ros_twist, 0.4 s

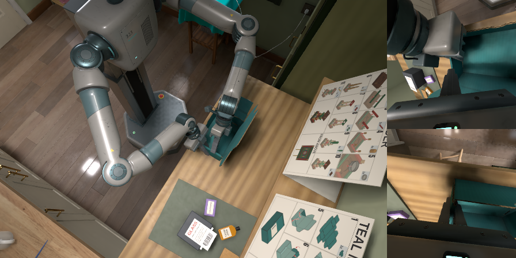R 593 -199 923, 48 -1 -88, 2 100 0, 9. L 621 -195 995, 10 -51 -85, 2 86 -51, 0. Base. Camera 707 -497 2053, -20 30 -93, 85 52 -1

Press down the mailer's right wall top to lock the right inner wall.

right_twist: {linear: {x: 0.000, y: 0.001, z: 0.000}, angular: {x: 0.00, y: 0.00, z: 0.00}}
right_gripper: {position: 0.007}
left_twist: {linear: {x: 0.002, y: 0.001, z: -0.004}, angular: {x: 0.00, y: 0.00, z: 0.00}}
left_gripper: {position: 0.000}
cmd_vel: {linear: {x: 0.000, y: 0.000}, angular: {z: 0.000}}
